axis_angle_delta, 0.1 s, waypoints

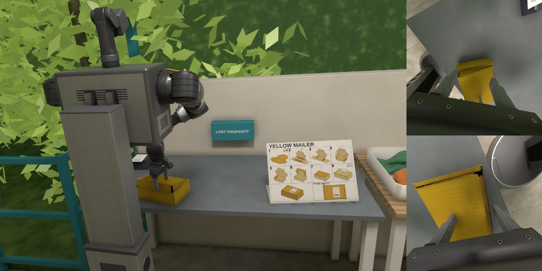R 362 6 888, 14 3 -99, -97 22 -13, 81. L 435 195 1006, 10 -13 -99, 81 -56 16, 70. Base. Camera -974 -597 1624, 91 25 -33, 24 -97 -8

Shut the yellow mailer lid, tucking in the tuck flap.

right position: -1.0 0.7 -1.1; rotation: 0.80 0.59 0.07 7.2; gripper: 8.0
left position: 0.0 3.2 1.6; rotation: 0.08 0.17 0.98 23.8
base: 0.0 0.0 0.0
